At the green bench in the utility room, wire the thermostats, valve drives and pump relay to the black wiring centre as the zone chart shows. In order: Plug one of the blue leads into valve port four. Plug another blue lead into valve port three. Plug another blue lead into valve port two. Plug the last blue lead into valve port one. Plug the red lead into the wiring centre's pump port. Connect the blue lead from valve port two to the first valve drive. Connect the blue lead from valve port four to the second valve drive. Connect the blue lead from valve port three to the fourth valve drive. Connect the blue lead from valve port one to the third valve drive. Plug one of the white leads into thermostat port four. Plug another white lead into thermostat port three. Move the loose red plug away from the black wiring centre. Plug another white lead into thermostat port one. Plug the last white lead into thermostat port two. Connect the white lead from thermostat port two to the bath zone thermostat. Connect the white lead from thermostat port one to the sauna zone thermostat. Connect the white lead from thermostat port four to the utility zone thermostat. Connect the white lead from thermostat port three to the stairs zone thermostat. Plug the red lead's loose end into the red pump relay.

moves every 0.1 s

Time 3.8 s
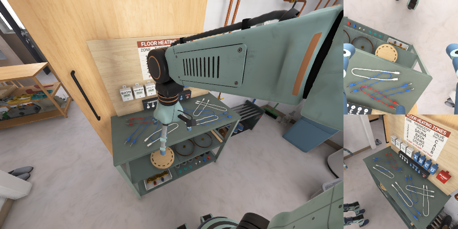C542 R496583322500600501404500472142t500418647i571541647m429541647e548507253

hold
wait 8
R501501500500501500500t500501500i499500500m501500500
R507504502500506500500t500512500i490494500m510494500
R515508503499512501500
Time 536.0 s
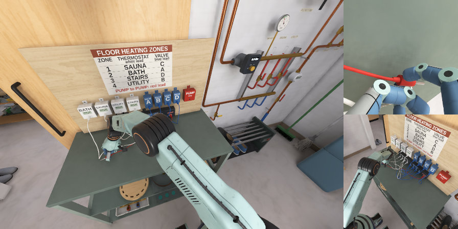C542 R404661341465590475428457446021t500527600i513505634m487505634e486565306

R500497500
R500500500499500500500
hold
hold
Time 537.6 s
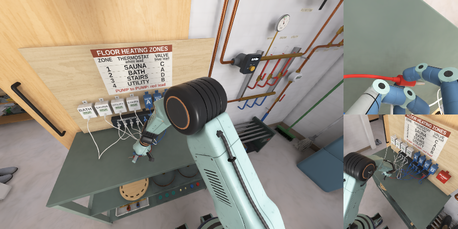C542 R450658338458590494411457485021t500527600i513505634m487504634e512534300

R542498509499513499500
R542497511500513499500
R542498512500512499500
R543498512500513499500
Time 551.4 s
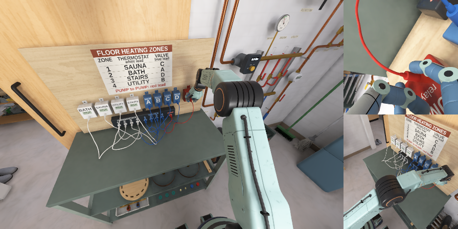C542 R538621428490593536474462589034t500528601i523510645m480510645e545545321

hold
Rm500501501
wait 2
R501493498
R502485495
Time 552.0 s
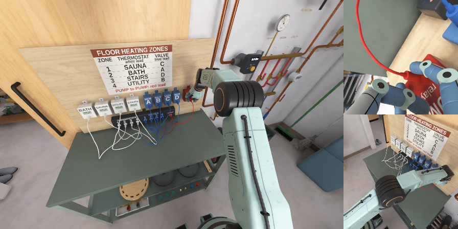C542 R538621428490593536474463589036t500528602i521512647m478512647e545544320

R504480488
R506480480
R508482472
R510485467
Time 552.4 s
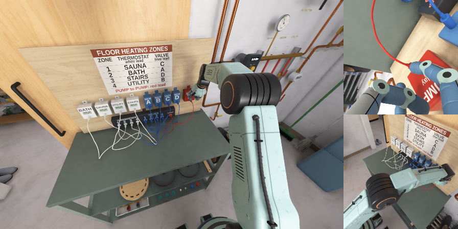C542 R540612420490593537474462589036t500528602i521512647m478512647e546534312

R508490471
R506493479
R503497490
R501499497
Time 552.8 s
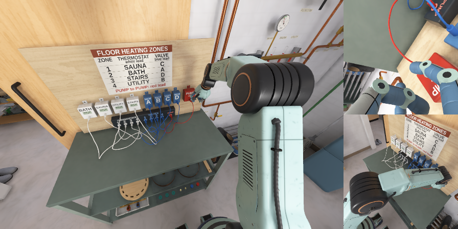C542 R543608411490592537474462589036t500528602i521512647m478512647e547527304

hold
hold
R502501493t500477520i511507491m490506491
R505503483499501500500t500451537i518511500m482511500
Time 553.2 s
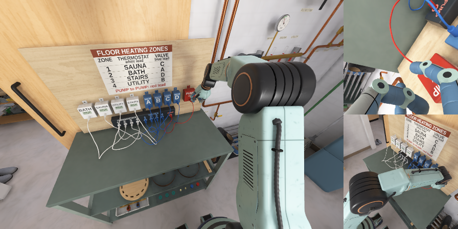C542 R543609409490593536474463589035t500525607i522513645m478513645e547526303

R508503472t500433539i519511501m481511501
R510505463498501500500t500447524i513508504
R512506457498502500500t500468509
R513506454498502499500t500487502
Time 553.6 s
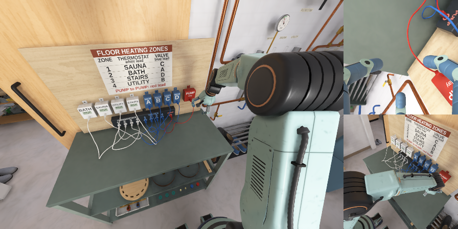C542 R548611394490593535476464590074t500458646i541524646m459523646e547519292

R513506453498501499500
R513507453497502499500t500497500
R513508453497503499500
R511510455497503499500
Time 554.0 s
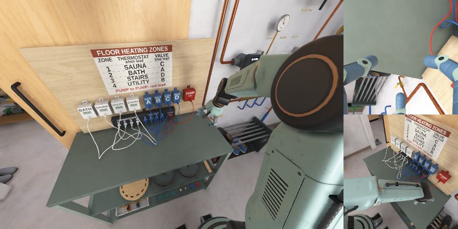C542 R552614376492594533478466592079t500453646i541524646m459524646e547512278

R508514459495505499500
R504517464494508499500
R501516475495508499500
R500513484496506499500
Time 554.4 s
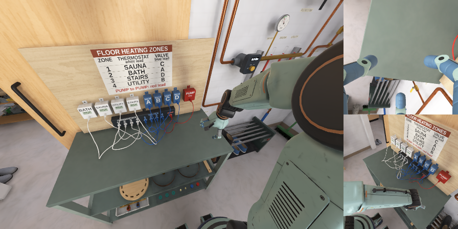C542 R555621358497596528488472595079t500452646i541524646m459524646e547510271

R500507493497503500500
hold
R500500500
hold
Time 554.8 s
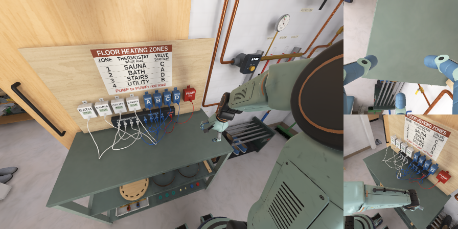C542 R555623356497597525490475596079t500452646i541524646m459524646e546510271

hold
hold
hold
hold
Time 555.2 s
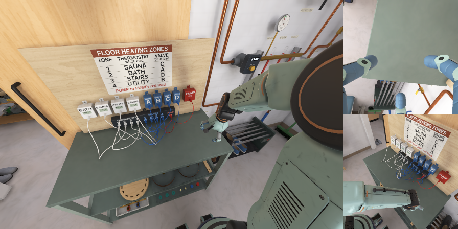C542 R555623356497597525490475596079t500452646i541524646m459524646e546510271

hold
hold
hold
hold
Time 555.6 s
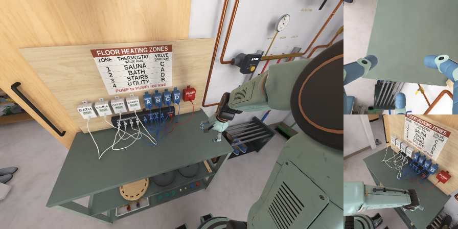C542 R555622356497597525490475596079t500452646i541524646m459524646e546510271

done
